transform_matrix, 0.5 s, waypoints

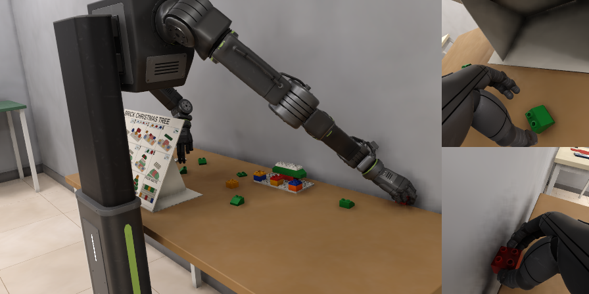R 586 -447 18, 52 1 -85, 2 -100 1, 30, tips 13 16 104, 20 58 105, 6 58 106, -8 34 55, -18 33 50. L 329 320 61, 0 0 -100, 56 83 0, 56, tips 12 -5 104, 20 -74 105, 6 -74 106, -9 -34 56, -18 -33 50. Base. Camera -491 -1044 506, 58 78 -25, 79 -61 -8
right matrix: 0.855 0.021 0.519 0.586 0.021 -1.000 0.006 -0.447 0.519 0.006 -0.855 0.018; gripper: 0.030; thumb: 0.013 0.016 0.104; index: 0.020 0.058 0.105; middle: 0.006 0.058 0.106; ring: -0.008 0.034 0.055; little: -0.018 0.033 0.050
left matrix: -0.827 0.562 0.000 0.329 0.562 0.827 0.003 0.320 0.002 0.002 -1.000 0.061; gripper: 0.056; thumb: 0.012 -0.005 0.104; index: 0.020 -0.074 0.105; middle: 0.006 -0.074 0.106; ring: -0.009 -0.034 0.056; little: -0.018 -0.033 0.050
base: 0.000 0.000 0.000

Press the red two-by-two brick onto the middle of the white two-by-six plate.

right matrix: 0.855 0.021 0.519 0.587 0.021 -1.000 0.006 -0.447 0.519 0.006 -0.855 0.018; gripper: 0.011; thumb: 0.015 0.044 0.096; index: 0.018 0.045 0.102; middle: 0.005 0.043 0.100; ring: -0.008 0.034 0.052; little: -0.017 0.033 0.047
left matrix: -0.827 0.562 -0.001 0.329 0.562 0.827 0.003 0.320 0.002 0.002 -1.000 0.061; middle: 0.006 -0.073 0.106
